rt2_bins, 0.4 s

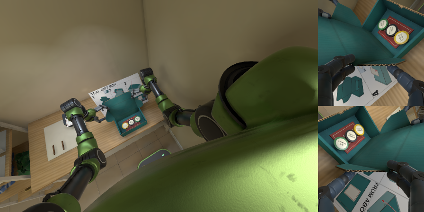R 586 -127 1030, 12 69 -72, 51 58 64, 60, tips 0 -39 146, 12 38 147, -12 38 147. L 588 130 1031, 11 -69 -72, -50 59 -63, 61, tips 0 39 145, 12 -39 147, -12 -38 147. Base. Camera 90 -33 1810, 39 -24 -89, -52 -86 0

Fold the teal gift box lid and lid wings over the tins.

0 125 134 128 169 145 127 135 128 128 128 128 128 128 128 128 128 124 123 128 86 146 129 134 128 128 128 128 128 127 128 128 128 128 128 128
